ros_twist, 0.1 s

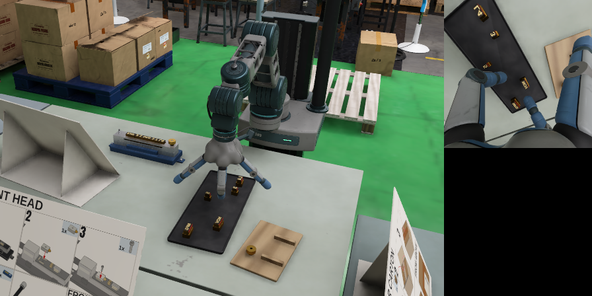R 649 -3 968, -1 0 -100, 96 26 -1, 54, tips 0 -43 157, 124 0 138, 0 30 157, -124 0 138. Base. Camera 1657 306 1703, -83 -26 -50, -32 95 4

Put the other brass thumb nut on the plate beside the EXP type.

twist: {linear: {x: 0.169, y: 0.210, z: -0.003}, angular: {x: 0.01, y: -0.01, z: 0.21}}
gripper: {position: 0.043}
thumb: {thumb_x: 0.000, thumb_y: 0.038, thumb_z: 0.000}
index: {index_x: 0.000, index_y: 0.000, index_z: 0.000}
middle: {middle_x: 0.000, middle_y: 0.000, middle_z: 0.000}
ring: {ring_x: 0.000, ring_y: 0.000, ring_z: 0.000}
cmd_vel: {linear: {x: 0.000, y: 0.000}, angular: {z: 0.00}}
